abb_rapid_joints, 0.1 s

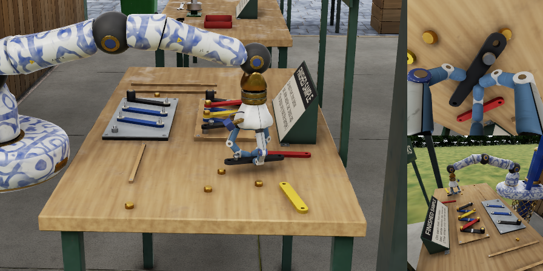R joints -6 67 23 43 -22 73 -104, 683 153 885, 0 0 -100, -58 81 0, 18, tips 0 -24 132, 9 11 129, -8 11 129. Torso joints 538. Base. Camera 1043 -1329 1491, -29 90 -34, 95 31 0
MoveAbsJ [-5.7,66.9,23.1,43.1,-22.1,72.7,-103.6], vmax, fine, tool0;
g_MoveTo 18.2;
Set_thumb [0.0,-23.7,131.9];
Set_index [9.1,10.8,128.6];
Set_middle [-7.9,10.9,128.5];
Set_torso [537.5];
Set_base [0.0,0.0,0.0];

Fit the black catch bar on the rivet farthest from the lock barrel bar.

MoveAbsJ [-5.3,59.0,23.6,55.7,-21.5,69.2,-99.9], vmax, fine, tool0;
g_MoveTo 3.4;
Set_thumb [0.0,-11.0,125.5];
Set_index [7.0,1.8,124.6];
Set_middle [-6.0,0.8,124.5];
